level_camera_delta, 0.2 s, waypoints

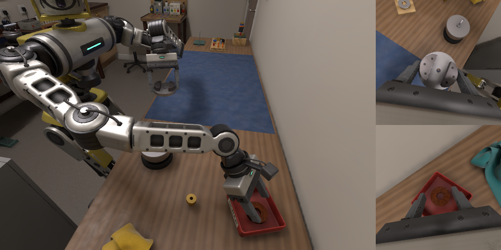R 190 452 216, 52 79 -34, -55 0 -84, 64. L -83 343 617, 10 86 -50, -98 0 -20, 86. Base. Camera 502, 1 65 76, 100 -1 0

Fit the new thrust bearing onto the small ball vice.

R498478515500493501503 L500498500500500500490
